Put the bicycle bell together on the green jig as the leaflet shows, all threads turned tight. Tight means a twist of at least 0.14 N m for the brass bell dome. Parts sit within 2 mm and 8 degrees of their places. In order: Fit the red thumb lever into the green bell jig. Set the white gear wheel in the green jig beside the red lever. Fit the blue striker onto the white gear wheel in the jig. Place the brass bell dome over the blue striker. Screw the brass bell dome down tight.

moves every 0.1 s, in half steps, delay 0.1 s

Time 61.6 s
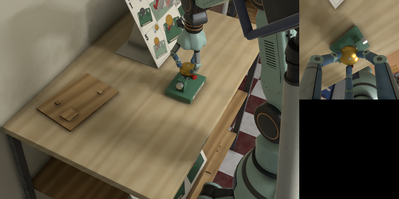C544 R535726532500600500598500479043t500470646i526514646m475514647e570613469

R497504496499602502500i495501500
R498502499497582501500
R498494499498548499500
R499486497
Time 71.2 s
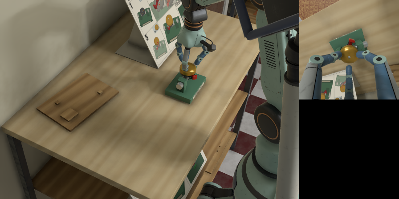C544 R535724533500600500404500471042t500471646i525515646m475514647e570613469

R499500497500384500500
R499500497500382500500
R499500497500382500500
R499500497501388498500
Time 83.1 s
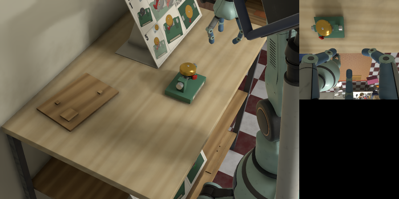C544 R563704545500600500585500552072t500456647i538522646m463522646e575611464

hold
hold
hold
hold
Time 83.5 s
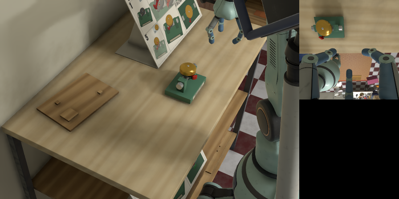C544 R563704545500600500585500552072t500456647i538522646m463522646e575611464

done
